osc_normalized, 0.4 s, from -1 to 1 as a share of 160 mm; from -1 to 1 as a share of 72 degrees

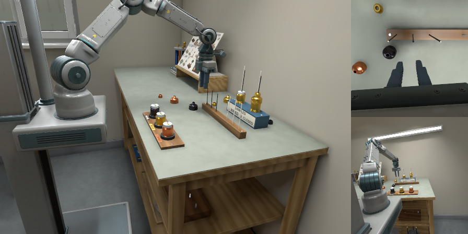R 629 70 147, 0 0 -100, 15 -99 -1, 26. Base. Camera 215 -931 432, 25 89 -39, 97 -26 2

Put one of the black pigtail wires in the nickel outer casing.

[0.215, 0.201, -0.060, 0.000, 0.002, -0.058, 0.54, 0.000, 0.000, 0.000]
